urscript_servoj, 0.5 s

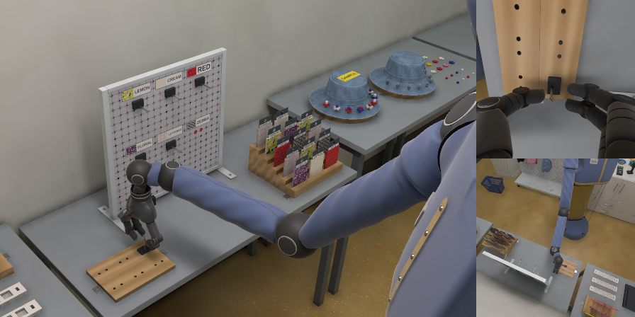R joints 34 7 14 59 -35 -95 44, 917 -407 813, 0 -1 -100, 90 -43 0, 34, tips 0 -29 158, 15 27 160, -15 28 160. Torso joints 914. Base. Camera 221 834 2076, 26 -79 -56, -94 -34 5
servoj([0.5996, 0.1277, 0.2512, 1.0351, -0.6028, -1.6550, 0.7688])
rq_move(198)
set_thumb([0.000, -0.029, 0.158])
set_index([0.015, 0.027, 0.160])
set_middle([-0.015, 0.028, 0.160])
set_torso([0.914])
set_base([0.000, 0.000, 0.0000])

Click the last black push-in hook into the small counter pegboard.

servoj([0.5982, 0.1422, 0.2180, 0.9850, -0.5758, -1.5998, 0.7772])
set_base([0.000, 0.000, -0.0003])
